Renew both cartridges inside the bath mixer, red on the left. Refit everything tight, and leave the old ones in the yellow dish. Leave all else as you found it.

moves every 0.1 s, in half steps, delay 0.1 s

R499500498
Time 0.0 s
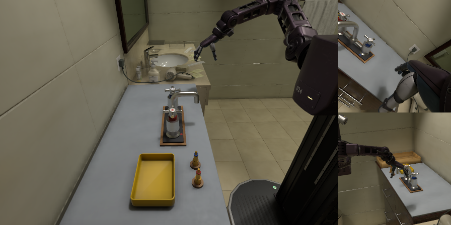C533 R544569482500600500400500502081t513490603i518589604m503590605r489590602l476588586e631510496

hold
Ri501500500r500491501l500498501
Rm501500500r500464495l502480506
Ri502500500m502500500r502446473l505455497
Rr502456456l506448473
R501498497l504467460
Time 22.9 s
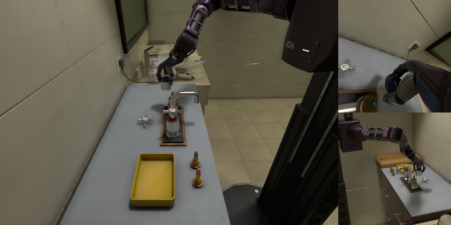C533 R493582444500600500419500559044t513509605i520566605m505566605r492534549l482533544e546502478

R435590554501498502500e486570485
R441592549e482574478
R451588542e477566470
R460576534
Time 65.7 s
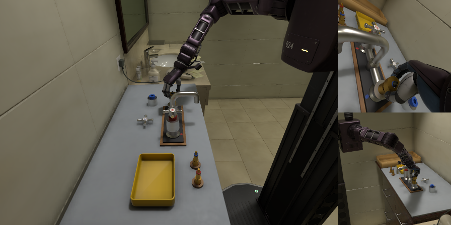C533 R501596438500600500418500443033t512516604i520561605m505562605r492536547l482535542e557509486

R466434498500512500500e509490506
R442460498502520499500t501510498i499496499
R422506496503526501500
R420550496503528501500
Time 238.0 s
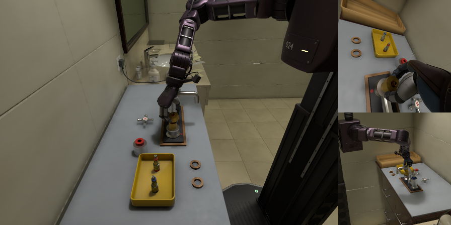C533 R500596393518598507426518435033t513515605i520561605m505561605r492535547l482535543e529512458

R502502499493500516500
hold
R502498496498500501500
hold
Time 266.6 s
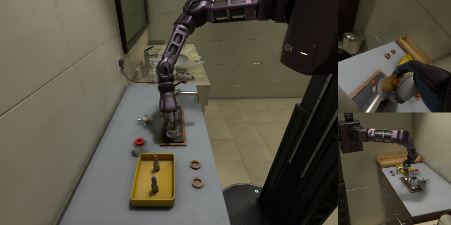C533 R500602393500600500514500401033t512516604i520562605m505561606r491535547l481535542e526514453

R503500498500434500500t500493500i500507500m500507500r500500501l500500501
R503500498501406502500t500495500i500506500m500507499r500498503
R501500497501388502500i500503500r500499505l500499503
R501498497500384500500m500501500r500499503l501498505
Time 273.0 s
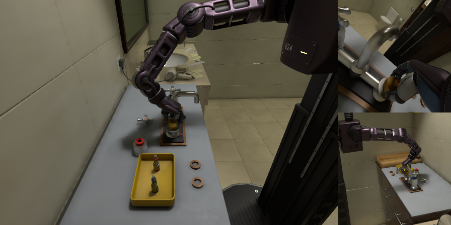C533 R500602394500600500600500497032t512516604i521560605m506562605r492536547l482535542e518517423

R500498496500604500500t506525493i497488497m500485495e528514610
R500498496498562501500t509528491i496486496
Rt512528492m499485495
R502498499498504501500t514527492
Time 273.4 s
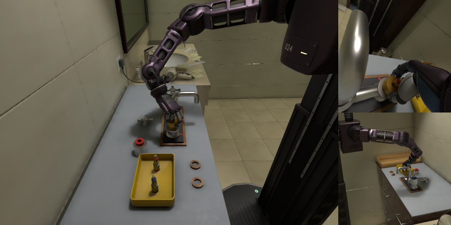C533 R500602393500600501570500429031t505517603i521560605m506561605r492536547l482535542e522519442

R500498500500502500500
Rt513524494i498488497m498487496
Rt506510499i499495499m499494499
Rt500499500i500501500m500501500
R502498499500504500500t500497500i500503500m501503500
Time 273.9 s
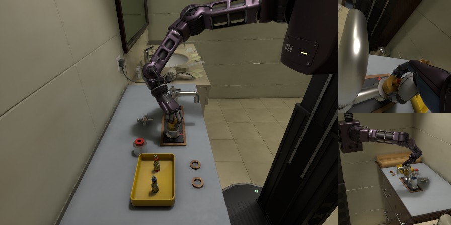C533 R500602393500600500569500428031t505517604i521560605m506561605r492536547l482535542e522520442

Rt500495500i500504500m501504500
R502494499501480502500t504486500i499514500m500513499r500499503l500498502
R502490499501450502500t506486500i499515500m499514499l500498504
R502484496500420500500t506491501i499511500m499509500r500498506l500499503
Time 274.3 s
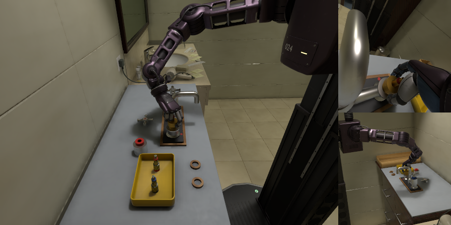C533 R500602394500600500571500429044t505511604i521566605m507567606r492536547l482535543e522519442

R502482496500402500500i499503500m499503500r500499503l501499505
R502480496500392500500t502500500e481478408
R503478498503390501500r500500502e483446393
R502478499503388501500t501500500e489436387
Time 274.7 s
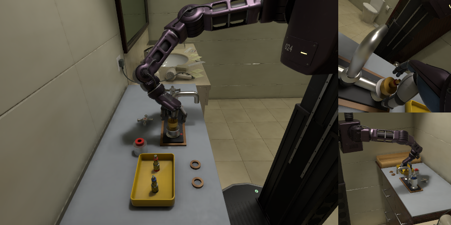C533 R500599393500600499598500482063t511502605i520577606m505577605r492534552l482533548e519518429

R502476499503390501500t501500500l500500501e497442408
R502478499502390499500r500500502l500500501e504452434
R503478501502390499500e504460460
R503480501502390499500e505460474
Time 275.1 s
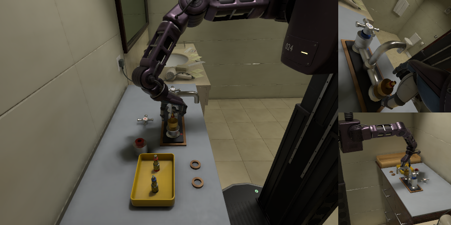C533 R500594393500600500584500553062t512502604i520576606m505577605r492534554l482533550e518507411

R502478499501390502500
R502478499501392502500
R503478498500392500500e505456504
R503480498502392499500e504462518
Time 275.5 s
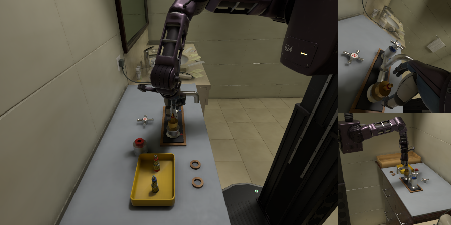C533 R500590393499600500525500597062t513502604i520576606m505577605r492534555l482533550e519498407

R501480497500392500500e502468534
R490486492500394500500e500482545
R476494480500398500500e496504554
R452512464500424500500e492536536
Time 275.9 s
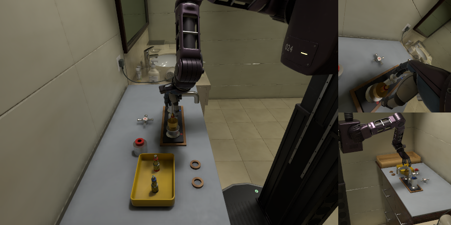C533 R500587393500600500462500592062t513502604i520576606m505577605r492534555l482533550e520492413

R426532449499456503500e490560511
R411544440499478503500e491576482
R407548438499486503500e494588471
R415544442498488501500
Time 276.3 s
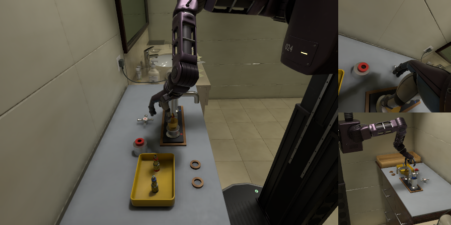C533 R487592384500600500424500565062t513502604i520576606m505577605r492534555l482533550e518501416

R428542453498490501500e504584469
R447536464e509574476
R466532476499498503500e510562482
R481520488e507536489
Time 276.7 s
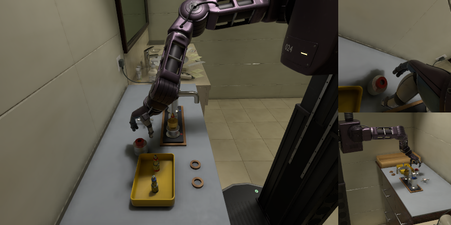C533 R473600375501600500419500559062t513502604i520576606m505577605r492534555l482533550e519517410

hold
hold
R502500499500500500500
hold
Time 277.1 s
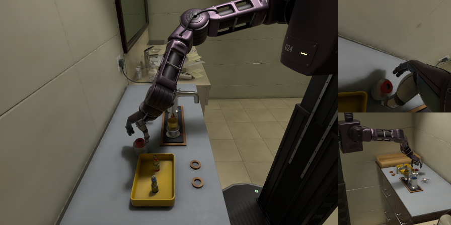C533 R470602373500600500419500559062t513502604i520576606m505577605r492534555l482533550e519521408

R503500498
R503506498
R503518498
R502532499
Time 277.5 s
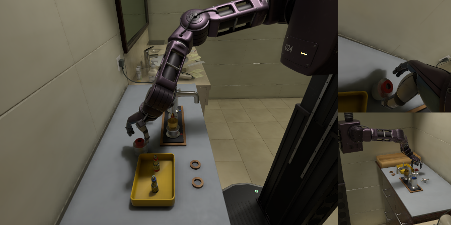C533 R470603373500600500419500558062t513502604i520576606m505577605r492534555l482533550e520522408

R502540499e515540491
R503538501e516540492
R503532501
R503524498
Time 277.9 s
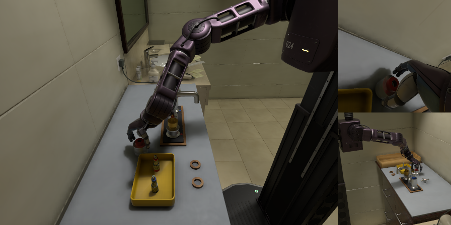C533 R470610373500600500419500559062t513502604i520576606m505577605r492534555l482533550e522528406

R501512497
R502502499
hold
hold
hold
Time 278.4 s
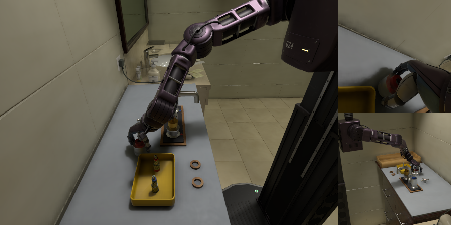C533 R470613373500600500419500558062t513502604i520576606m505577605r492534555l482533550e523531405

hold
Rt500506500i500496500m500495500
hold
Rt500506500i500496500m500495500
R502498499t500505500i500496500m500495500
Rt500505500i500496500m500495500
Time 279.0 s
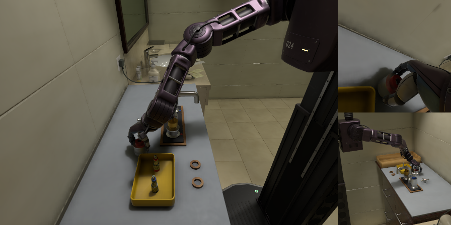C533 R470613373500600500419500558053t513507604i520573606m505572605r492534555l482533550e523531405

Rt500505500i500496500m500495500
Rt500499500i500496500m500499500
Rt500499500i500496500
Rt500504500i500499500m500498500
Rt501511499i500498499m500496499r500500498l500501498
